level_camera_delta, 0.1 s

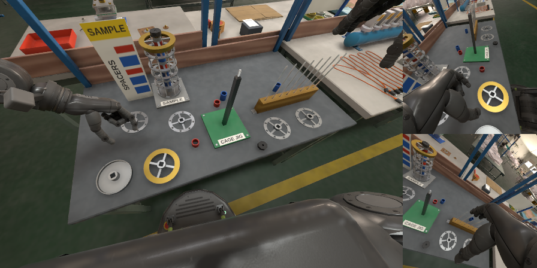R 311 128 279, 0 100 0, -19 0 98, 96, tips 15 -12 123, 21 106 124, 4 106 125, -13 107 122, -28 104 102. L -224 348 199, 22 92 -33, -71 -8 -70, 36, tips 15 -12 124, 16 -82 125, 6 -44 74, -10 -40 66, -22 -39 60. Base. Head -11 53. Camera 540, 2 87 50, 100 -2 0

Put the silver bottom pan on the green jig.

R500500500500500500500 L478544469500519494501t500500500i500500500m500500500r500499500l500499500
